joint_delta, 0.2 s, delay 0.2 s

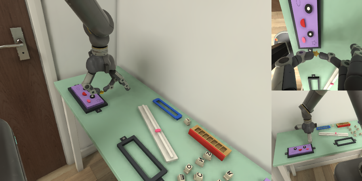R joints -36 26 -7 111 -9 51 19, 497 248 79, 0 0 -100, 99 -11 0, 14, tips 0 -21 158, 30 111 167, 0 16 160, -30 111 167. Torso joints 699. Camera 206 -307 509, 55 62 -56, 78 -62 7

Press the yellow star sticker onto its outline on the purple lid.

R492508517496495495477486t500502499i500500500m500497499r500501500
